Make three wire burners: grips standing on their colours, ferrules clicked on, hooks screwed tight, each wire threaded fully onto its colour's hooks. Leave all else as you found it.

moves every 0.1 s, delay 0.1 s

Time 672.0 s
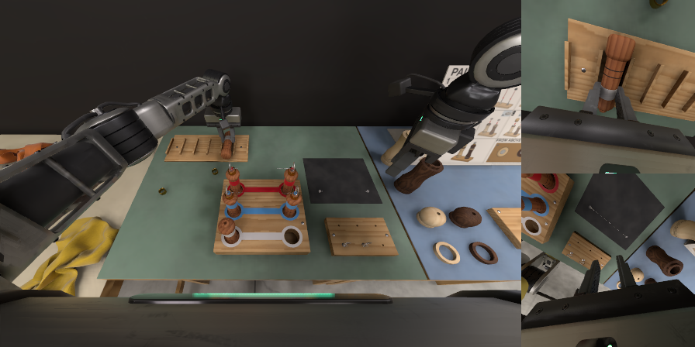C555 R571578309500600500564500577030e625528260 L469619372500600500400500501027e440554307 E500555

L499475499
L499466497
L500458493e480484502
L500453489
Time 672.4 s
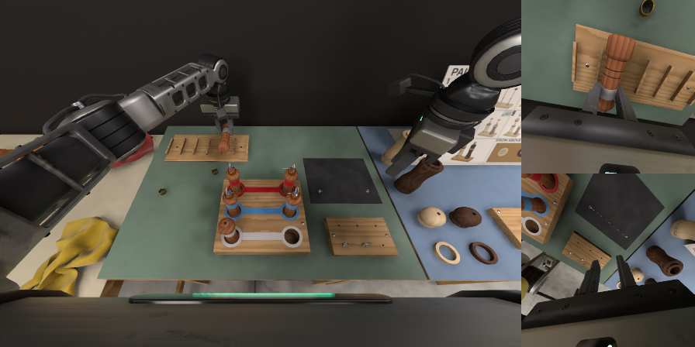C555 R571578309500600500564500577030e625528260 L468605371500600501400500501027e433549307 E500555

L500449485
L500448484499500499500
L500448483
L500448483
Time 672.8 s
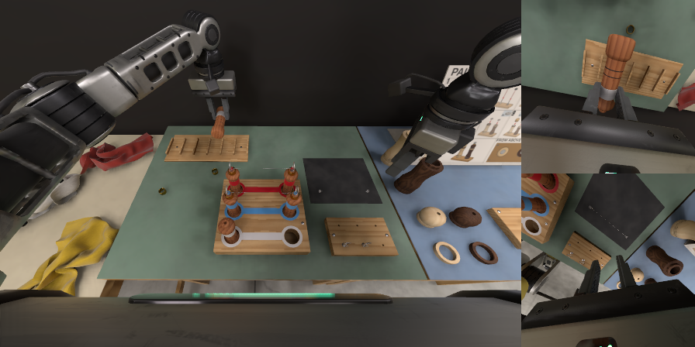C555 R571578309500600500564500577030e625528260 L468586365501600501400501501027e427544308 E500555

L500450484e488471500
L500454486e488462500
L499465489e491468500
L500477492e495478498
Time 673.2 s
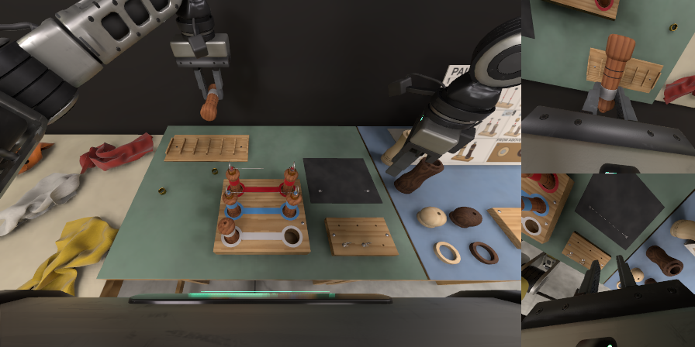C555 R571578309500600500564500577030e625528260 L468564358500600500400500501027e420529307 E500555

L500489496e496488498
L500497499
hold
hold
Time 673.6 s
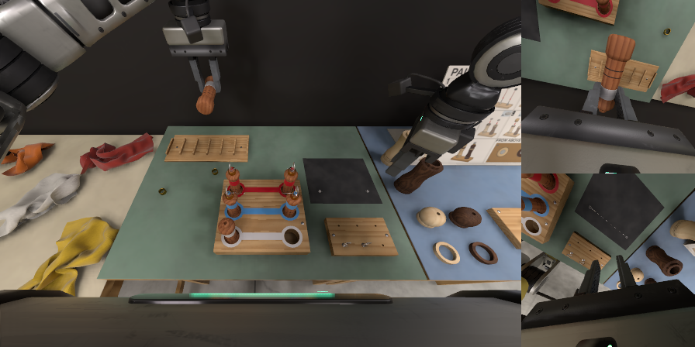C555 R571578309500600500564500577030e625528260 L468562357501600500400501501027e420526307 E500555

B498500500
B490500500
B475500500
B461500500
